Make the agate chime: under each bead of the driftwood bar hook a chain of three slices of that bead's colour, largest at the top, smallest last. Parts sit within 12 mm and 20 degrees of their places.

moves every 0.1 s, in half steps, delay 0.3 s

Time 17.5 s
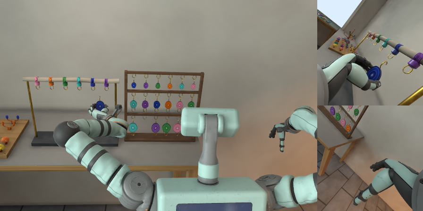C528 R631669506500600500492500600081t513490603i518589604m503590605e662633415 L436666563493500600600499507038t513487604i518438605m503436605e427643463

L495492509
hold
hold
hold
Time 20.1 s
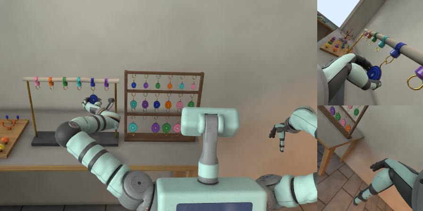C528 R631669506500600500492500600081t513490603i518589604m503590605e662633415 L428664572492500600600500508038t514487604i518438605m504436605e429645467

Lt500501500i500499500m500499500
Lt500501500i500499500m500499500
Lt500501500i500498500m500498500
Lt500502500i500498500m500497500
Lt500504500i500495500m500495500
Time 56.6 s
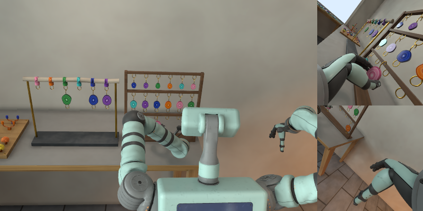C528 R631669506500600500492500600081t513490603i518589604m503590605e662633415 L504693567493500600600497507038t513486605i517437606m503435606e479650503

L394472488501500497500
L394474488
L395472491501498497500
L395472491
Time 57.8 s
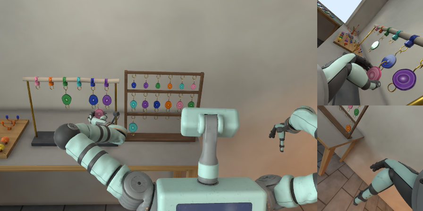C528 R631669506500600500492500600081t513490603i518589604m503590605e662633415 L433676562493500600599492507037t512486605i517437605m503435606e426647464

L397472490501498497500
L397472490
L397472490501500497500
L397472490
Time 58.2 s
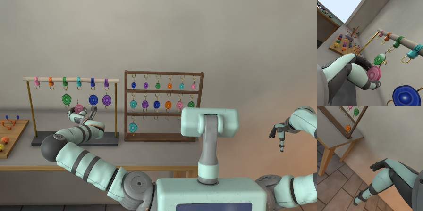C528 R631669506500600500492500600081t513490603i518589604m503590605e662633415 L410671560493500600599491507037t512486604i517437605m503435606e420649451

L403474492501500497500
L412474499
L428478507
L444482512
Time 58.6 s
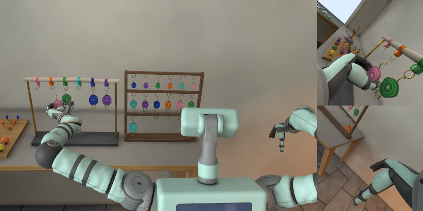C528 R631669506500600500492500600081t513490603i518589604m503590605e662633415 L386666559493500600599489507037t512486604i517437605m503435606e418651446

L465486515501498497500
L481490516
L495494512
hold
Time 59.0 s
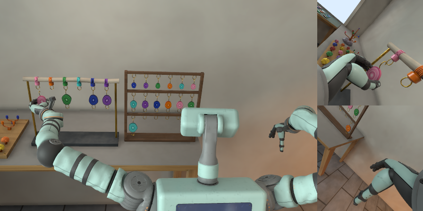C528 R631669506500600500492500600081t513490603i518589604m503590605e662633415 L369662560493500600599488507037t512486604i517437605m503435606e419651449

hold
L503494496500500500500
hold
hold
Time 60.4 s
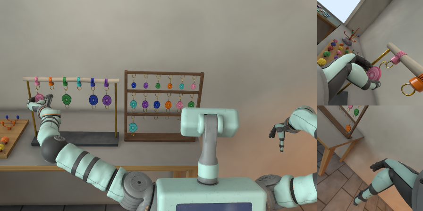C528 R631669506500600500492500600081t513490603i518589604m503590605e662633415 L367661563492500600599487508037t512486604i517437605m503435606e420651453

L501496515
L501496511
L502498508
L502506504t502485498
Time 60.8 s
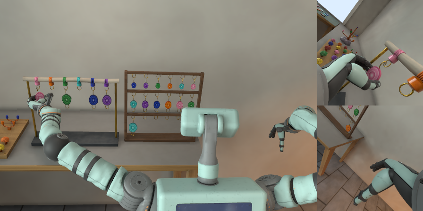C528 R631669506500600500492500600081t513490603i518589604m503590605e662633415 L366661566493500600599488507037t512486604i517437605m503435606e421651457

L502510499
L501508497
L501502497
hold
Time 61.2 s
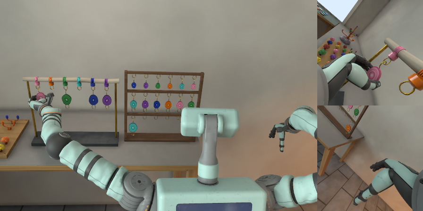C528 R631669506500600500492500600081t513490603i518589604m503590605e662633415 L366662568493500600599488507038t512486605i517437605m503435606e422652459

L504498498
hold
hold
L501496497t500489498i500506499m501504499
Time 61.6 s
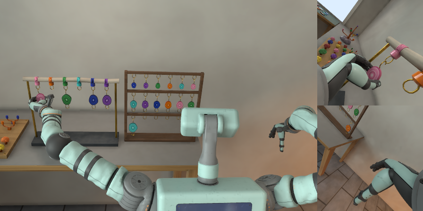C528 R631669506500600500492500600081t513490603i518589604m503590605e662633415 L366663568493500600599488507038t513486605i518437605m503435606e422652460

Lt500496500i500502500m500502500
Lt500501500i500499500m500499500
Lt500501500i500499500
Lt500501500i500498500m500498500
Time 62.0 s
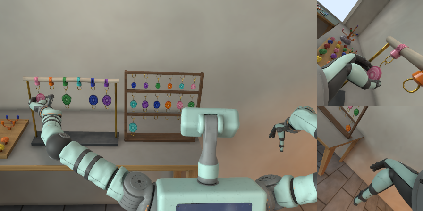C528 R631669506500600500492500600081t513490603i518589604m503590605e662633415 L366664568493500600599488507038t514486605i518437605m503435606e422653460

Lt500502500i500498500m500497500
Lt500502500i500498500
Lm500499500
hold
L502496495t499500500
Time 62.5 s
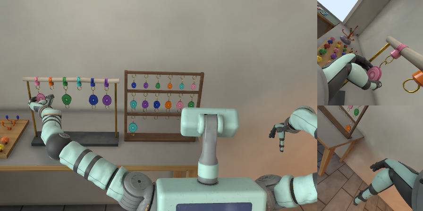C528 R631669506500600500492500600081t513490603i518589604m503590605e662633415 L366664568493500600599488507043t514489605i518434605m503433606e422653460

L503496492
L504496489t499499500
L502494486
L502494481
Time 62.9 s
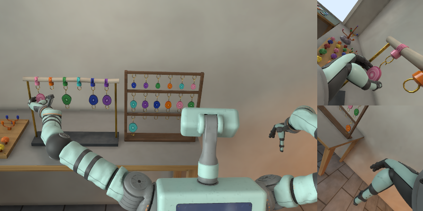C528 R631669506500600500492500600081t513490603i518589604m503590605e662633415 L366664568493500600599488507045t514490605i518433605m503432606e422653459

L505496478
L510498471
L520500468
L538504473
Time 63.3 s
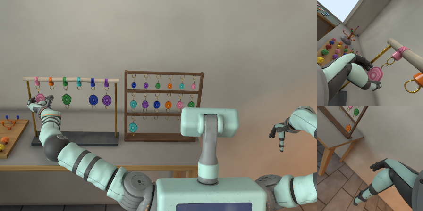C528 R631669506500600500492500600081t513490603i518589604m503590605e662633415 L366664565493500600599488507044t513489605i518433605m503432606e421652456

L557508481499500498500
L579514492
L596520500501500497500
L602522503
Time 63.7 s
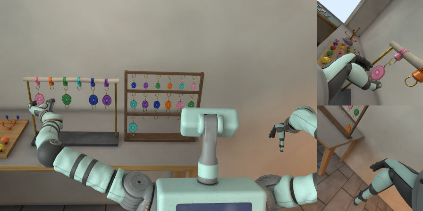C528 R631669506500600500492500600081t513490603i518589604m503590605e662633415 L371665559493500600599488507044t513489605i518433605m503432606e418652448

L603522505501500497500e508490521
L604522507
L602520508499502498500
L602520508500502496500
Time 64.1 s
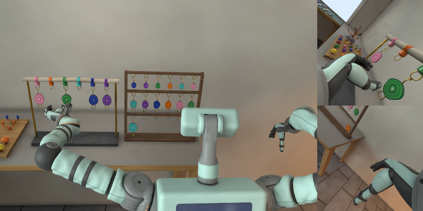C528 R631669506500600500492500600081t513490603i518589604m503590605e662633415 L390669558492500600599486508044t513489605i518433605m503432606e418653446

L602522508
L602522508499500498500
L602522508499500498500
L601522506501500497500e534494568
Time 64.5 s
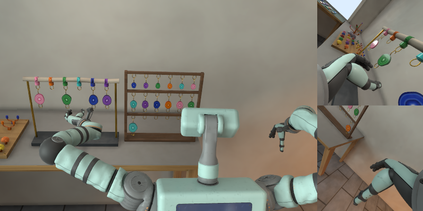C528 R631669506500600500492500600081t513490603i518589604m503590605e662633415 L413675560493500600598484507044t513489605i518433605m503432606e420651452

L601520506501500497500e539494570
L601520506e544500572
L601522506499500498500e549504572
L599522507500500496500e555508571
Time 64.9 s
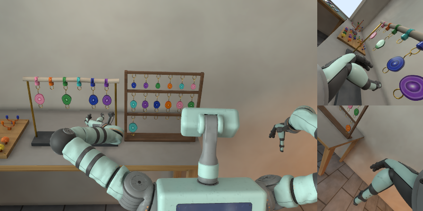C528 R631669506500600500492500600081t513490603i518589604m503590605e662633415 L435680562492500600598482508044t513489605i518433605m503432606e426649465

L598520505e560510568
L591520509
L580516514501500497500
L564514517
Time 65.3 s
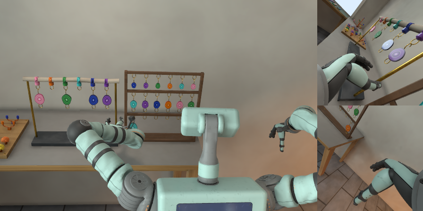C528 R631669506500600500492500600081t513490603i518589604m503590605e662633415 L458686564492500600598480508044t513489605i518433605m503432606e436650481

L549508518
L529504517
L512500519
L503498523
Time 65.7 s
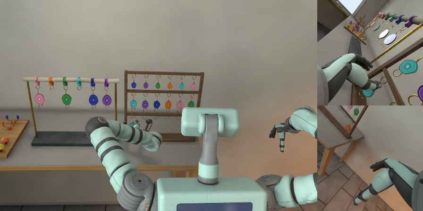C528 R631669506500600500492500600081t513490603i518589604m503590605e662633415 L476690567492500600597479508044t513489605i518433605m503432606e449653493

L497498526
L497498521
L498500514
L498506505
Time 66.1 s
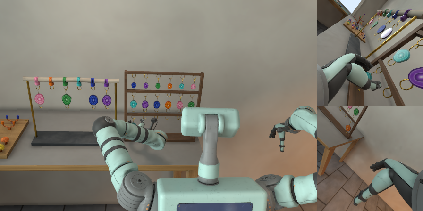C528 R631669506500600500492500600081t513490603i518589604m503590605e662633415 L480691572492500600597479508044t513489605i518433605m503432606e454655496

L497510499
L498516496
L498524496
L499528498
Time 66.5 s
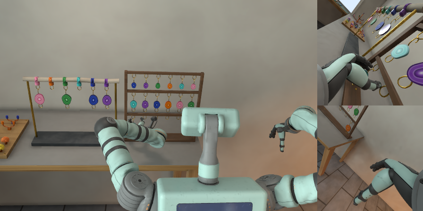C528 R631669506500600500492500600081t513490603i518589604m503590605e662633415 L480692576492500600597479508044t513489605i518433605m503432606e455656497

L499526498
L498524496
L498524496
L499514498
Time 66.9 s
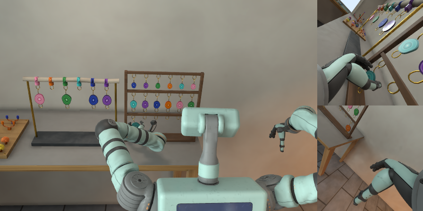C528 R631669506500600500492500600081t513490603i518589604m503590605e662633415 L480698576492500600597479508044t513489605i518433605m503432606e456659498

hold
hold
hold
hold
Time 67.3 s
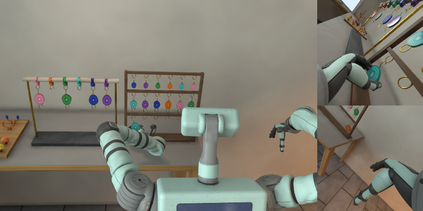C528 R631669506500600500492500600081t513490603i518589604m503590605e662633415 L480703576492500600597479508044t513489605i518433605m503432606e457663499

hold
L496498497
hold
hold
hold
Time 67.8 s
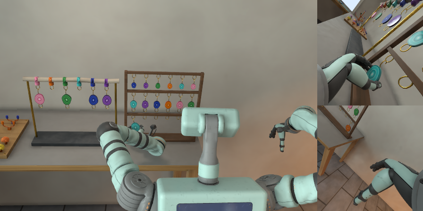C528 R631669506500600500492500600081t513490603i518589604m503590605e662633415 L480703576492500600597479508044t513489605i518433605m503432606e457663499

L498496496499502498500t500496500i500505500m500506500
hold
Lt500500499i500502500m500506499
Lt500496499i500501500m500501499
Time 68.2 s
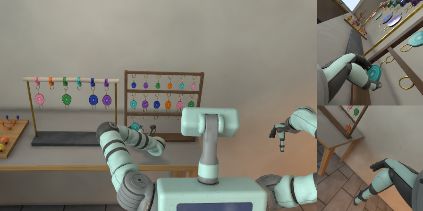C528 R631669506500600500492500600081t513490603i518589604m503590605e662633415 L480703576492500600597478508044t513489605i518433605m503432606e457663499

Lt500490498i500504499m501502499
Lt501484498i500508499m501503499
L499490498m500505499e505494502
L499484498t501486498i499509499m500506499e504490500
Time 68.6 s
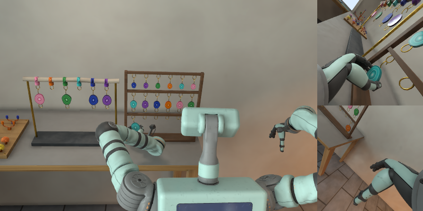C528 R631669506500600500492500600081t513490603i518589604m503590605e662633415 L480703576493501600597478507041t513489604i518435605m503435605e456662499

L499482494e502492499
L500484491
L500490487
L500494482
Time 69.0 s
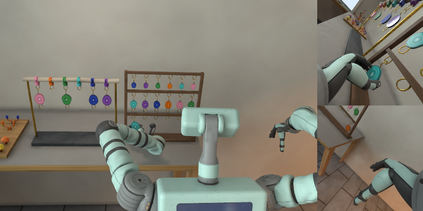C528 R631669506500600500492500600081t513490603i518589604m503590605e662633414 L480701576493501600597478507039t513487604i518436605m503435605e456661499

L501496479
L499496476
L494494474
L487488473501500502500
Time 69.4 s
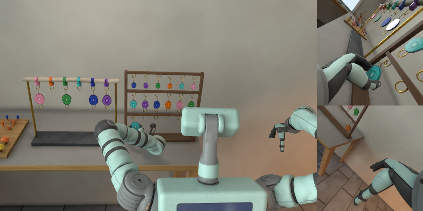C528 R631669506500600500492500600081t513490603i518589604m503590605e662633415 L480700573493501600597478507039t513487604i517436605m503435606e455659498

L472480476
L455470477500500504500
L437460480501500506500
L421452485501498506500
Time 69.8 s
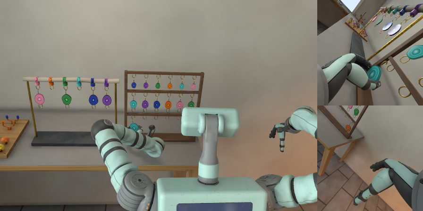C528 R631669506500600500492500600081t513490603i518589604m503590605e662633415 L478699568493501600598479507039t513487604i517436605m503435606e452658496

L414448489499498507500
L413448491500500509500
L416448492500500509500e457474439
L415448491500500509500
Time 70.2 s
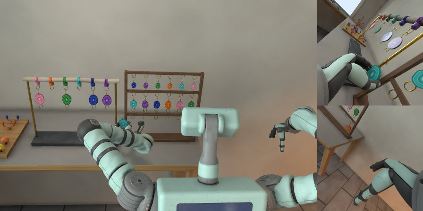C528 R631669506500600500492500600081t513490603i518589604m503590605e662633415 L463690564493500600598483507039t513487604i517436605m503435606e441653487

L415448491499500507500
L415448491501500506500
L416448492502500508500
L418450491500498509500
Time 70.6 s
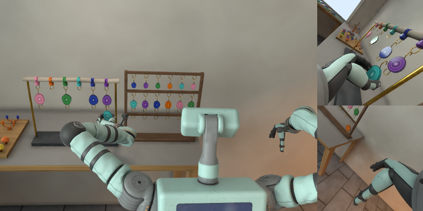C528 R631669506500600500492500600081t513490603i518589604m503590605e662633415 L444679563493501600599490507039t513487604i517436605m503435606e431648472

L424452495499498507500
L431456500501500506500
L443464506501500506500
L458472510
